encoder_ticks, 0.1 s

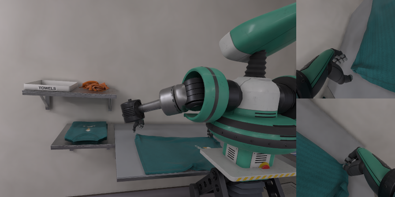R joints 21 35 -26 85 21 -45 25, 582 -282 857, 18 0 -98, 98 0 18, 0, tips 13 45 122, 16 58 126, 4 57 125, -12 51 122, -28 53 109. L joints 57 46 -67 57 113 -34 -74, 641 298 897, 34 0 -94, -59 78 -22, 53, tips 15 -13 125, 21 -81 125, 4 -81 125, -13 -82 122, -28 -84 109. Torso joints 354. Base. Camera -484 514 1354, 95 -23 -19, -22 -97 9
2289,2448,1755,3017,2286,1532,2335,0,13,45,122,16,58,126,4,57,125,-12,51,122,-28,53,109,2693,2566,1290,2696,3331,1665,1205,53,15,-13,125,21,-81,125,4,-81,125,-13,-82,122,-28,-84,109,354,0,0,2048

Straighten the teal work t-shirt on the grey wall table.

2289,2448,1755,3016,2285,1533,2335,0,19,71,109,19,38,118,4,49,121,-12,51,122,-28,53,109,2711,2598,1245,2739,3322,1695,1330,61,15,-7,125,21,-87,125,4,-87,125,-13,-88,122,-28,-89,109,354,0,0,2048
